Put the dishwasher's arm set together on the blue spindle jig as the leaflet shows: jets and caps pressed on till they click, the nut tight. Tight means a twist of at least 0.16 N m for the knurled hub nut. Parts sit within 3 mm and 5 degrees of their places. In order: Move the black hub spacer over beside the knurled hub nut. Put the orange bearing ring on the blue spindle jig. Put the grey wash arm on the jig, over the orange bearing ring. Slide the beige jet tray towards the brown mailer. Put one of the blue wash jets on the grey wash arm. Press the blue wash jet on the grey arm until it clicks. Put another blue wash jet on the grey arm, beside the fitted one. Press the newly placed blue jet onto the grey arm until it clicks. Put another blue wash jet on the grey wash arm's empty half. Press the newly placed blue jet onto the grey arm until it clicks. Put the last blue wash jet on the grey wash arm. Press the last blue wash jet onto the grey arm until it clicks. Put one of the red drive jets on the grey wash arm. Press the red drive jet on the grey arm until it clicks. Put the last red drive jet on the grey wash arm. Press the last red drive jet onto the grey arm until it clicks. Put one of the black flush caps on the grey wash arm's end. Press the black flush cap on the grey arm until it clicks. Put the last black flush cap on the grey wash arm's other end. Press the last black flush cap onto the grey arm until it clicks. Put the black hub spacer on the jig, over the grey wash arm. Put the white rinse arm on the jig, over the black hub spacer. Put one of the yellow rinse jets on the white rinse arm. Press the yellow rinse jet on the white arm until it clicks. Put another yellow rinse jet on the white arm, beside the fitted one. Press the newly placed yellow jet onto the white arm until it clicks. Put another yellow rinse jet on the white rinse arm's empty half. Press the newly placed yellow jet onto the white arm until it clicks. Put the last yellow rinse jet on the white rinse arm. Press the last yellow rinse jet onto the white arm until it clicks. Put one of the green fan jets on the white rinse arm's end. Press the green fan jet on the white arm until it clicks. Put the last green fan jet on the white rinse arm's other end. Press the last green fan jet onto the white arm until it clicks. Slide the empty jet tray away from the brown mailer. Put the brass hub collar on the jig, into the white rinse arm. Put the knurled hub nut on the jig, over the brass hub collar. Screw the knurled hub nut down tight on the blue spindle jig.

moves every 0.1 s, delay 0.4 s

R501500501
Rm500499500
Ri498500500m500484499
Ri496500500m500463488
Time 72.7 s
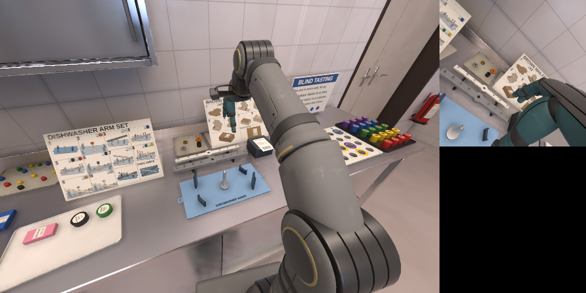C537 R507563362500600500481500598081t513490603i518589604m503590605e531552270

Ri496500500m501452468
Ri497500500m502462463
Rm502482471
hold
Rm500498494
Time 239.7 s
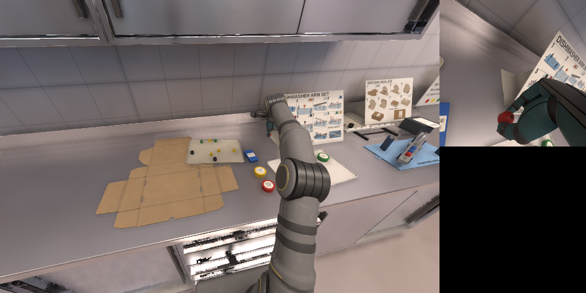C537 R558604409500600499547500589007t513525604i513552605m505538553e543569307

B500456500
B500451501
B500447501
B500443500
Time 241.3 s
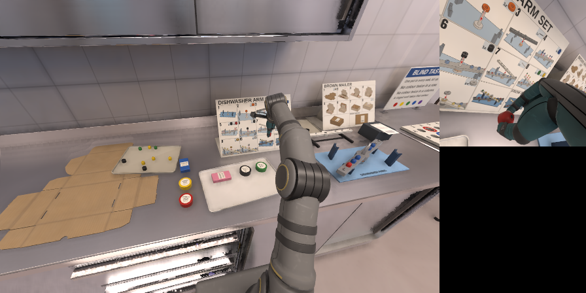C537 R558604409500600499547501589007t513525604i513552605m505538553e547569308

B501430501
B500432501
B500434501
B500437501
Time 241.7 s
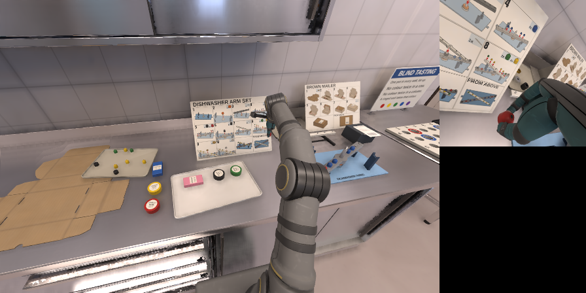C537 R558604409500600499547501589007t513525604i513552605m505538553e546569308

B500441500
B500445500
B500449501
B500453501
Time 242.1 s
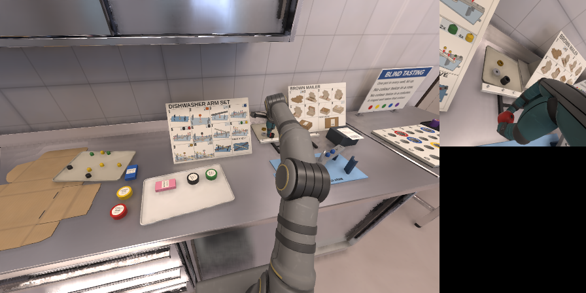C537 R558604409500600499547501589007t513525604i513552605m505538553e546569308

B500458500
B500463500
B500469501
B500474501
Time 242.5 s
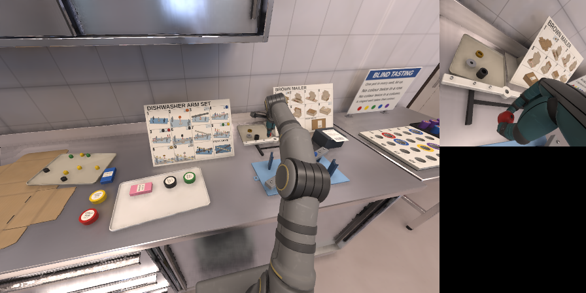C537 R558605409500600499547501589007t513525604i513552605m505538553e542569307

B500479500
Rt502512497i502491498 B500485500
B500491500
hold
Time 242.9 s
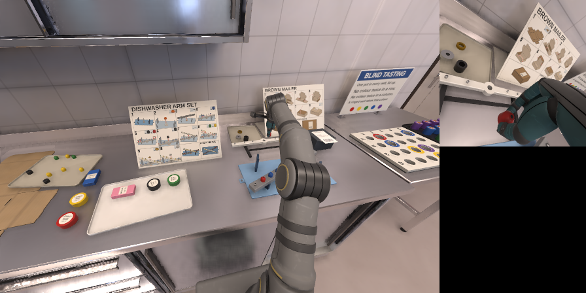C537 R558605409500600499547501589007t513525604i513552605m505538553e542569307

hold
Rt501509497i501489496
hold
hold
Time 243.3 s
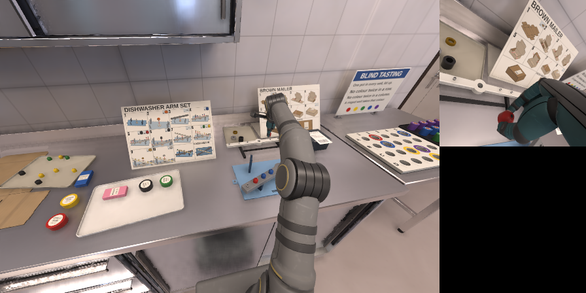C537 R558605409500600499546501589007t513526604i513553605m505538553e542569307

hold
R502500500
R512504498
R525508495500501500500
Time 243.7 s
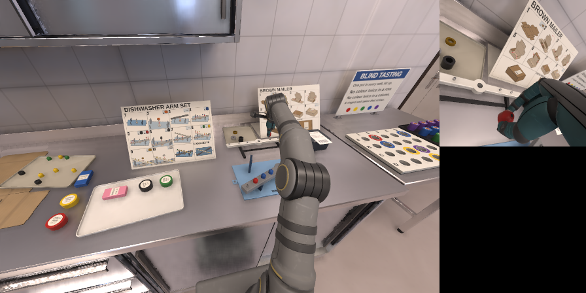C537 R558604409500600499547501589007t513526604i513553605m505538553e543569307

R541514491500502500500
R552518489500503500500
R559520488500503500500
R562521487500503500500
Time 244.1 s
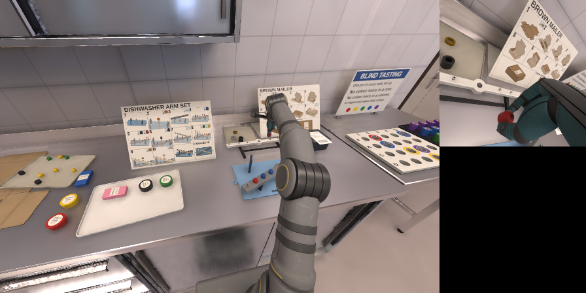C537 R559605409500600499546501589007t513526604i513552605m505538553e543569307

R563522487501503500500
R561521487501503500500
R554519489501503500500
R544515491
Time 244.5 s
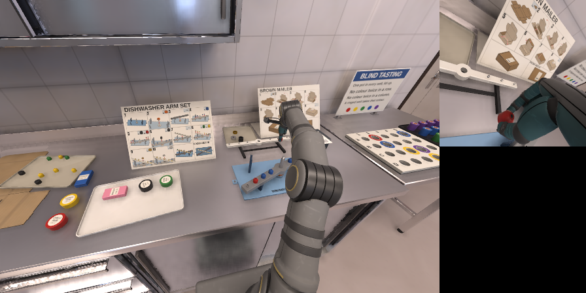C537 R574610406500600499549501587007t513526604i513552605m505538553e548568305

R527510494
R513504497
R504501499
hold
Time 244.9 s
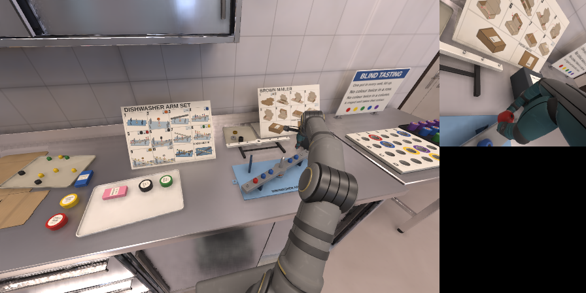C537 R597618401500600500552500585007t513526604i513552605m505538553e557572304

hold
hold
R497508502499501498500
R496515503498500497500
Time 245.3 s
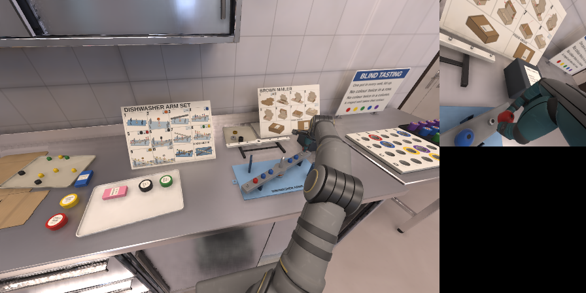C537 R602620400500600500552500585007t513526604i513552605m505538553e559572304

R496520503498500497500
R497518502
R499512501
hold
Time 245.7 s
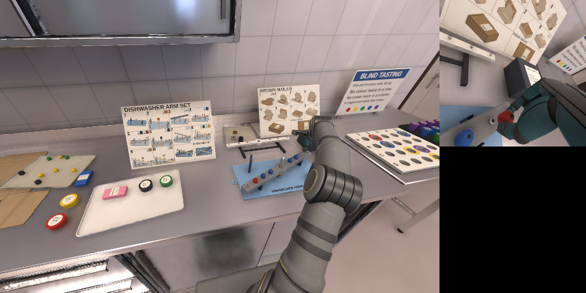C537 R601622400501600499553500585007t513526604i513552605m505538553e558573305

hold
hold
hold
Rt501506499i501495499
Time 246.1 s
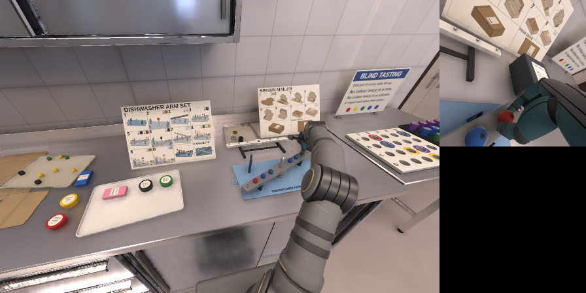C537 R601627401503600498553500585007t513526604i513552605m505538553e558573305

R500500500t500501500i500499500
Rt500499500i500501500
R500498500t500498500i500501500
R500490500501500501500t500498500i500502500
R499483500501500503500t500497500i500503500
R499484500
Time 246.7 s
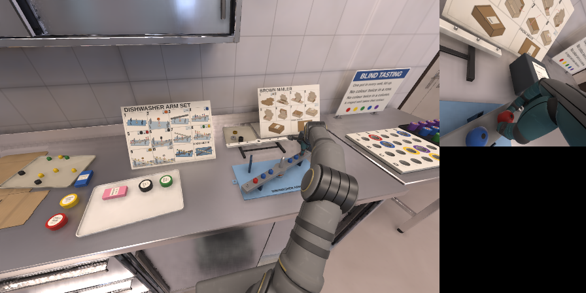C537 R601627401503600498553500585008t513525604i513553605m505538553e558573305

Rt500503500i500498500m500499509
Rt500505500i500496500
hold
Rt500504500i500495500
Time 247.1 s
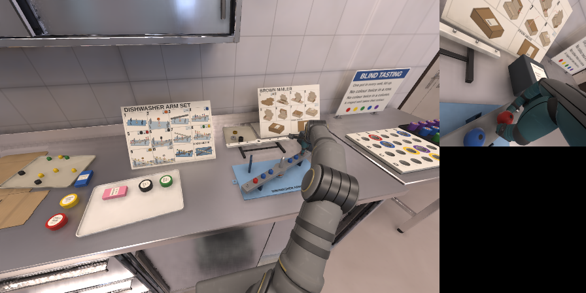C537 R601625401502600499553500585011t513523604i513555605m505538553e558573305

Rt500504500i500496500
Ri500495500
Rt499504500i500496500
R500501500t500501500i500498500
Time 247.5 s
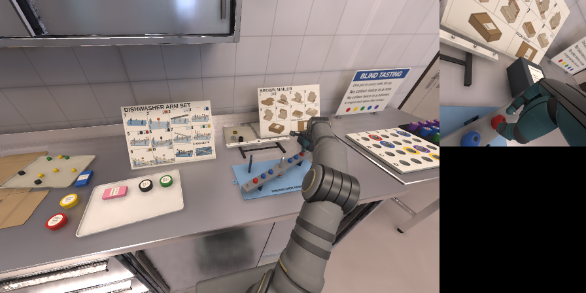C537 R600622401500600499553500585007t513526604i513553605m505536561e558573305

R500503500t500506498i501494498m500500499
R500506500t500500499i500499500m500500501
R500508500t500504499i501495499m500500499
R500510500t500507498i501493497m500500498
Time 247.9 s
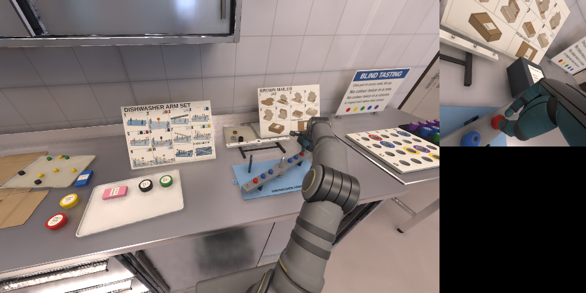C537 R600622401500600499553500585000t513530604i513548605m505536562e558573305

R500513500500500500500t501504499i501496498
R500513500t500503499m500500497
Rm500500497
hold
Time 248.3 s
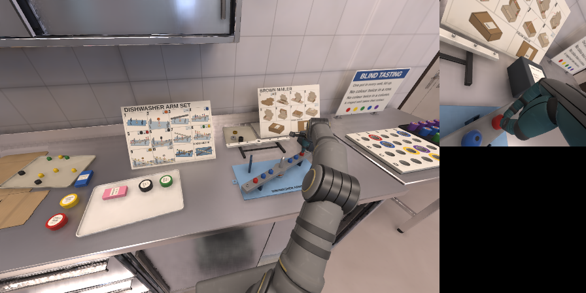C537 R601623401500600500553500585000t513532603i514544605m505536562e558573305

hold
R500507500
R500502500
R500498500
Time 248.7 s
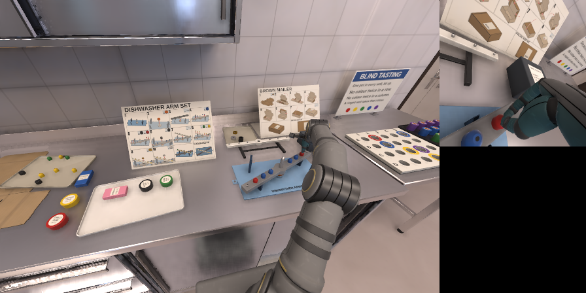C537 R601624401501600501553498585000t513534603i514544604m505537558e558573305

R499494500
R496486499
R491479499
R480473497t500498500i499502500m500500501
R469471494t500491501i499510501m500500502
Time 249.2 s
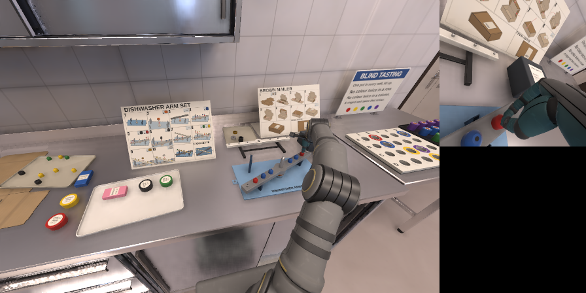C537 R601623401500600500553500585000t513534603i514544604m505537557e558573305

R462468492t500486502i499515502
R460469491i499513501m500500502
R465473493t500492501i499508501m500500502
R472478495
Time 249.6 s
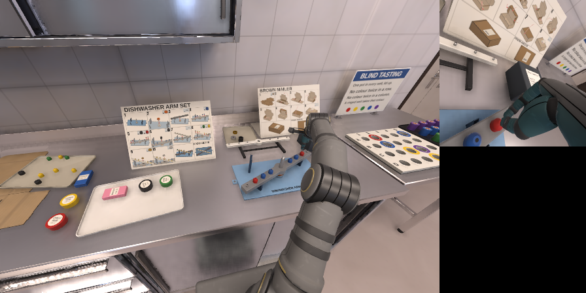C537 R595615400500600500553500585000t513532603i514546604m505537558e555569303

R483486497m500500502
hold
R497498500
hold
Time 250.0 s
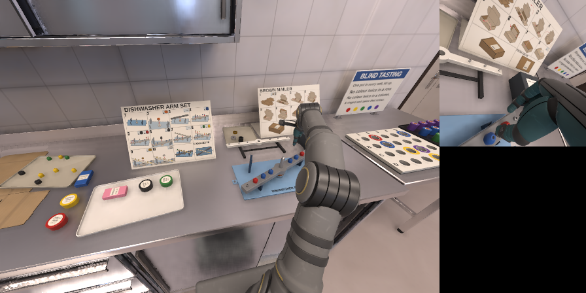C537 R584607397501600500553500585015t513521605i513558605m505537560e550565299

hold
hold
B500501500
B500505500
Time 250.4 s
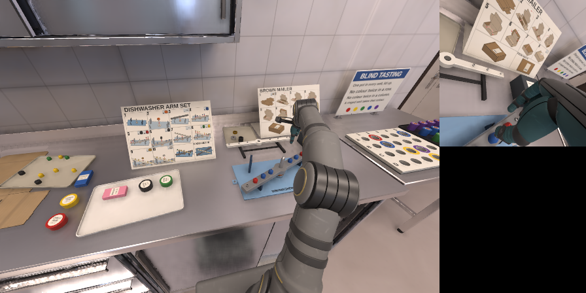C537 R581604397501600500553500585016t513520605i513559606m505536562e548563298

B501510500
B501515500
B501521500
B501526500
B501531500
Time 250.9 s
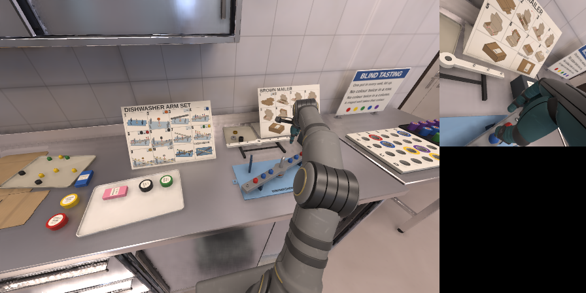C537 R581604397500600500553500585016t513520605i513559606m505536562e547563298

B501536500
B502540500
B502544500
B502549500
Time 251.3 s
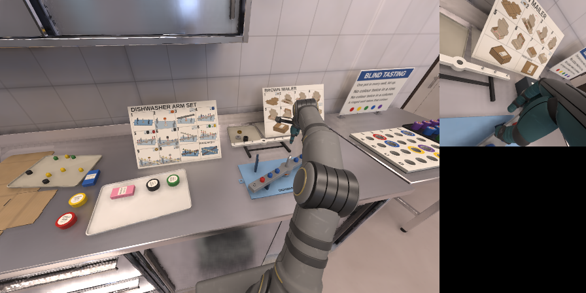C537 R581604397500600500553500585016t513520605i513559606m505536562e547563298

B503553501
B503557501
B503560500
B503563500
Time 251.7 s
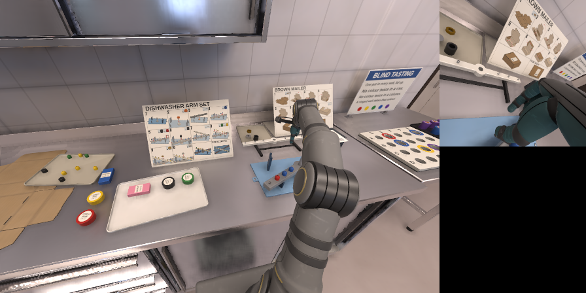C537 R581604397500600500553500585016t513520605i513559606m505536562e547563298

B503566500
B503569500
B503570500
B503572501
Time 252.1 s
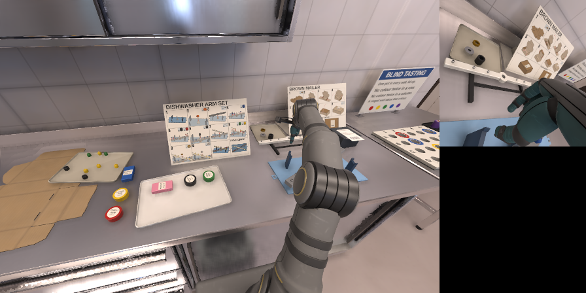C537 R581604397500600500553500585016t513520605i513559606m505536562e548563298

B503573501
B504574500
R500500500 B504575500
B503575500
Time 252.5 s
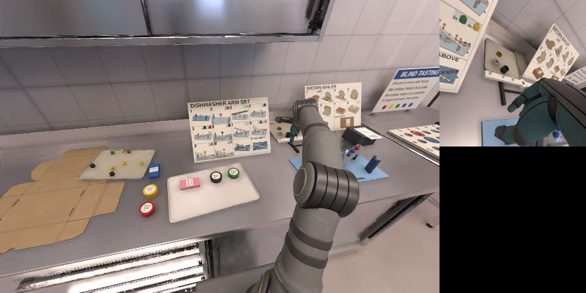C537 R581604397500600500553500585016t513520605i513559606m505536562e544563297

B503575500
B503574500
B503573500
B503571501
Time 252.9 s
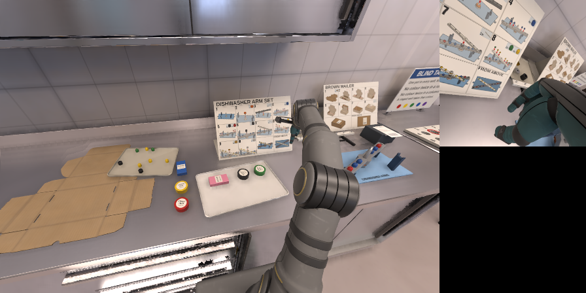C537 R581604397500600500553500585016t513520605i513559606m505536562e548563298

B504570501
B504568500
B503565500
B502562500
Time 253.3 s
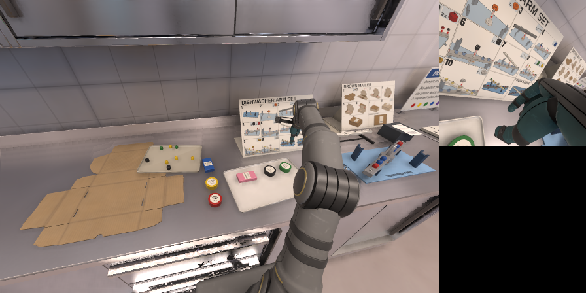C537 R581604397500600500553500585016t513520605i513559606m505536562e544563297

B503559500
B503556500
B502552500
B502548500
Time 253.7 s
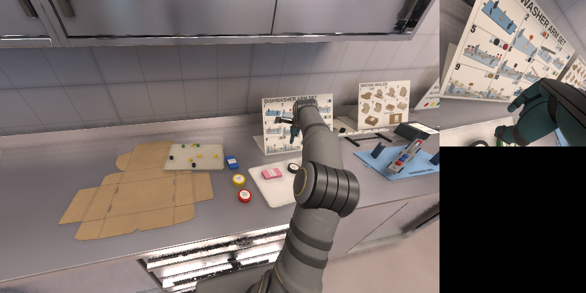C537 R581604397501600500553500585016t513520605i513559606m505536562e548563298

B502543501
B502539501
B502535500
B501530500
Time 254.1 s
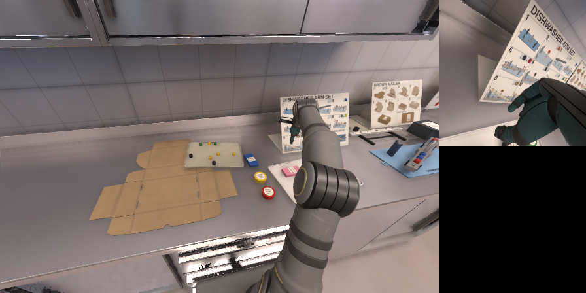C537 R581604397501600500553500585016t513520605i513559606m505536562e546563298

B501524500
B501519500
B501514500
B500509500
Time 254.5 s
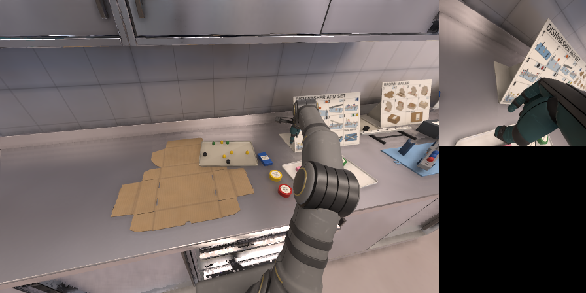C537 R581604397501600500553500585016t513520605i513559606m505536562e548563298

hold
hold
hold
hold
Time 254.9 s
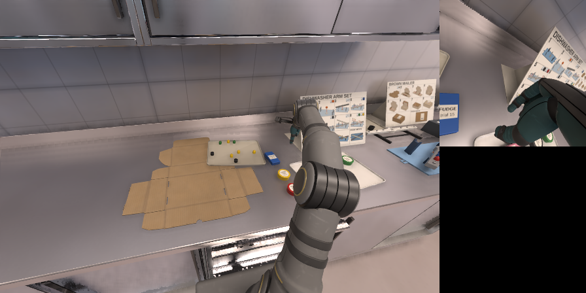C537 R581604397501600500553500585016t513520605i513559606m505536562e548563298

hold
R488503503500499500500
R475507506500498500500
R458512509500496500500
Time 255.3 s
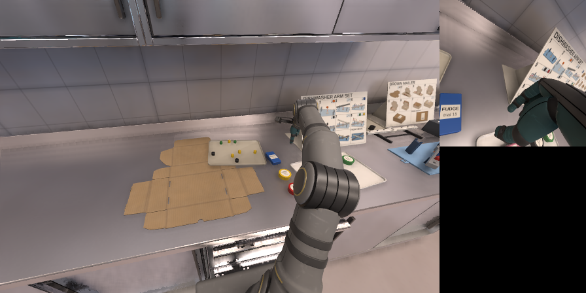C537 R581604397500600500553500585016t513520605i513559606m505536562e548563298

R447515511500494500500
R440517512500493500500
R437517513500492500500
R437518513500491500500
R437518514500491500500
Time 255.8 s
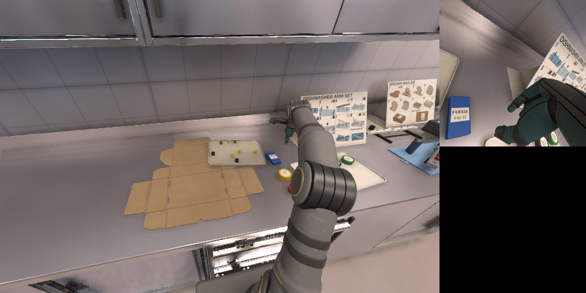C537 R572607399501600500550500586016t513520605i513559606m505536562e544563298

R437518514500490501500
R437518513500490501500
R438518513500490501500
R438517513500491500500
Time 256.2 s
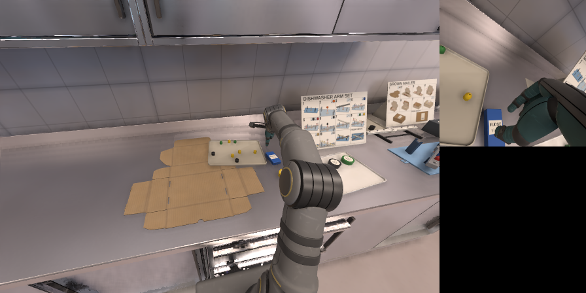C537 R554612403501600500543500590016t513520605i513559606m505536562e540563300

R437517514500491500500
R437518513500491500500
R437518513500492501500
R439518513501493501500
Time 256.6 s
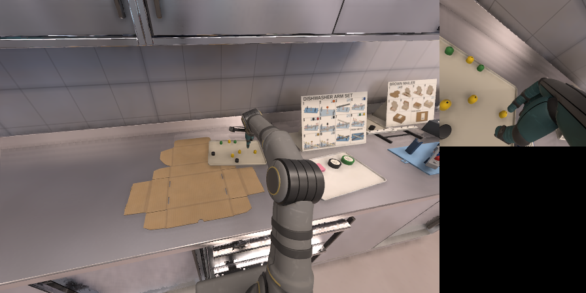C537 R532618407500600500533500594016t513520605i513559606m505536562e535565304

R446515511501494501500
R457512509501495500500
R473508505
R487504503
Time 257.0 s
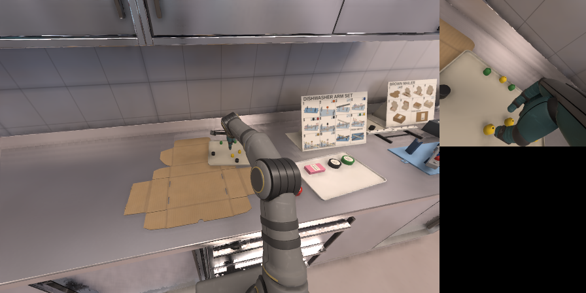C537 R511624412500600499523501597016t513520605i513559606m505536562e528570311

hold
hold
hold
R497505500
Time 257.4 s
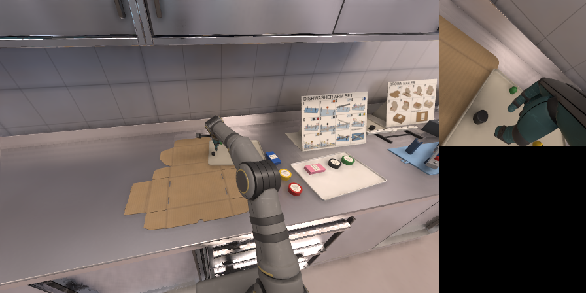C537 R495629415500600500517500599016t513520605i513559606m505536562e522577316

R493511500500500501500
R491518500
R492521501e499507505
R495520501
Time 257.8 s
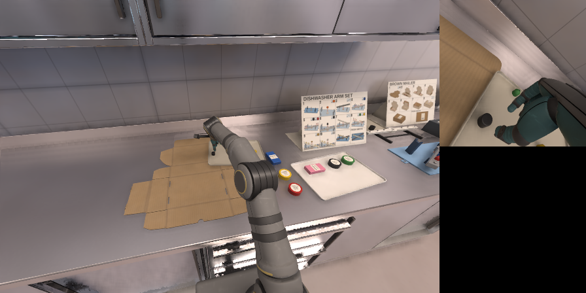C537 R494630416500600500517500599016t513520605i513559606m505536562e521578316

R498517500t500504500i500496500
R500511500t500506500i500494500
R500506500t500506500i500494500
Rt500505499i500495499
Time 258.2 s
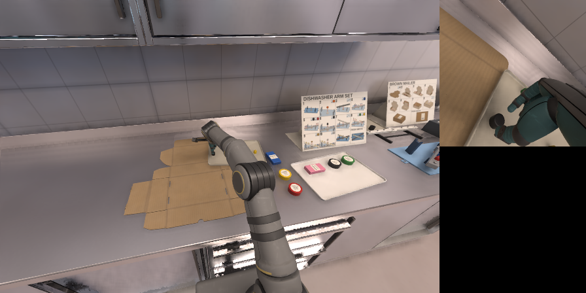C537 R491636416500600500517500599016t513520605i513559606m505536562e520580317

Rt500509498i501491498m500500498
Rt501513496i502488496m500500497
Ri502488496
Rm500500497
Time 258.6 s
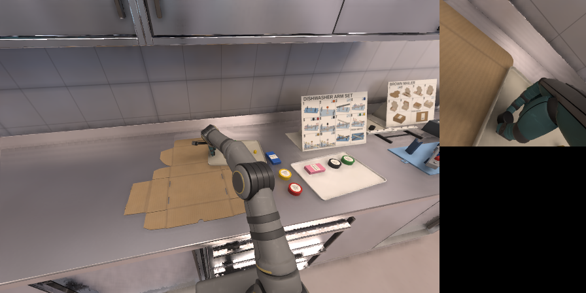C537 R491639416500600500517500599009t513524605i513555606m506536562e520580318

Rm500500497
R501497500
R501491500m500500497
R507482497
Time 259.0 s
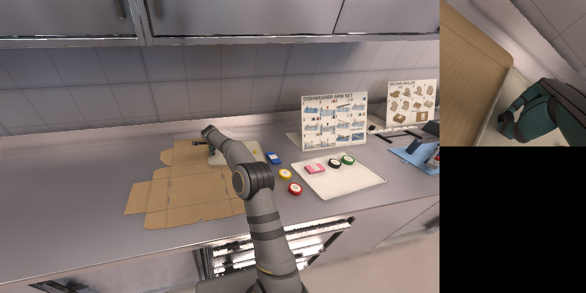C537 R491639416500600500517500599007t513526604i513553605m506537559e520580318

R519471493
R534463488m500500498
R546460483
R550463482
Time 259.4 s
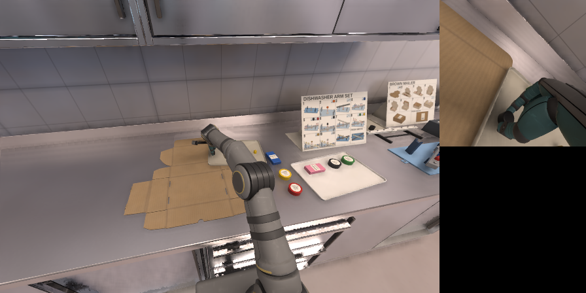C537 R491638416500600500517500599007t513526604i513553605m506537556e520580318

R546468483
R534477488m500501499
R519487493
hold
